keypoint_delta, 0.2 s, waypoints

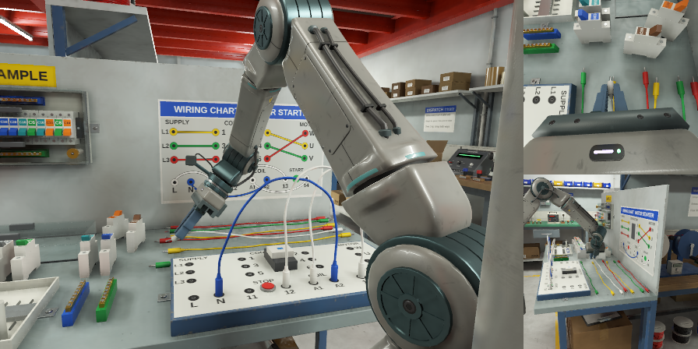R -182 241 707, -60 77 -22, -33 1 94, 10. Base. Camera 292, 0 14 99, 100 -2 0

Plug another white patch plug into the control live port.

R489469448541531525548531506 B500500500
